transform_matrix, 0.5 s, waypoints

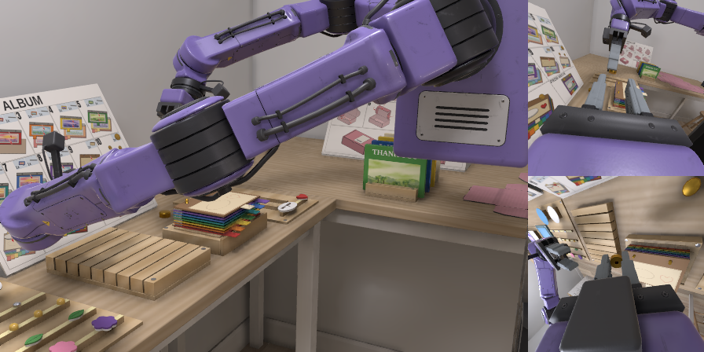R 580 -24 124, 2 54 -84, -9 -84 -54, 22. L 579 124 134, -4 -100 9, -100 5 5, 36. Base. Camera -8 974 400, 35 -90 -26, -93 -37 1
right matrix: 0.996 -0.087 0.016 0.580 -0.082 -0.837 0.541 -0.024 -0.034 -0.540 -0.841 0.124; gripper: 0.022
left matrix: 0.054 -0.998 -0.043 0.579 0.084 0.048 -0.995 0.124 0.995 0.050 0.086 0.134; gripper: 0.036
base: 0.000 0.000 0.000

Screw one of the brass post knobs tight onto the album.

right matrix: 0.997 -0.060 0.049 0.574 -0.056 -0.129 0.990 -0.056 -0.054 -0.990 -0.132 0.150; gripper: 0.000
left matrix: 0.053 -0.998 -0.044 0.575 0.084 0.048 -0.995 0.032 0.995 0.049 0.086 0.143
